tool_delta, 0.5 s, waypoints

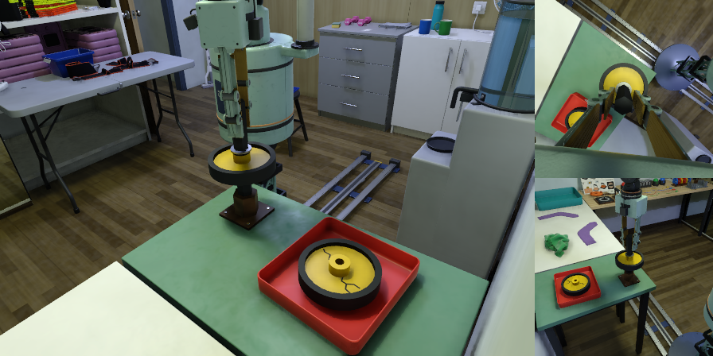R -75 303 730, 0 100 0, 23 0 97, 46. Camera 553, -2 53 85, 100 5 0

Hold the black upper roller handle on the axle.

R501500500500500407500
